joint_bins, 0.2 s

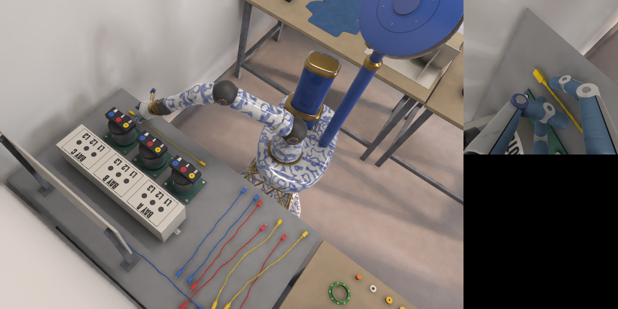R joints 75 57 -5 78 -78 10 -87, 153 -722 47, -8 -70 -71, 6 70 -71, 33, tips 0 28 103, 20 11 147, -19 11 146. Torso joints 511. Base. Camera 934 -1 1488, -47 -13 -87, -41 91 8

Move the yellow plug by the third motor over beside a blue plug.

131 131 133 123 131 131 122 60 128 128 128 128 128 128 128 128 128 128 128 128 128
